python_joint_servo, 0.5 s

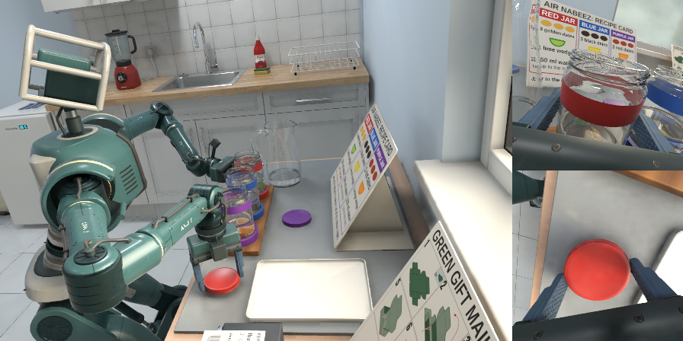R joints 91 84 -94 136 87 -87 -46, 305 -311 34, 0 0 -100, 99 14 0, 85. L joints 89 57 -121 126 -54 -40 -50, 479 87 109, 74 -67 -1, -67 -74 0, 88. Torso joints 263. Base. Camera 265 -1125 637, 17 90 -39, 96 -24 -12
right.servo_j([1.580, 1.458, -1.647, 2.368, 1.519, -1.523, -0.804])
right.gripper.move(0.085)
left.servo_j([1.551, 0.994, -2.112, 2.205, -0.936, -0.690, -0.868])
left.gripper.move(0.088)
torso.move(0.263)
base.move(0.000, 0.000, 0.000)

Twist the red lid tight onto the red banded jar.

right.servo_j([1.823, 1.259, -1.516, 2.294, 1.824, -1.739, -0.657])
right.gripper.move(0.075)
left.gripper.move(0.078)
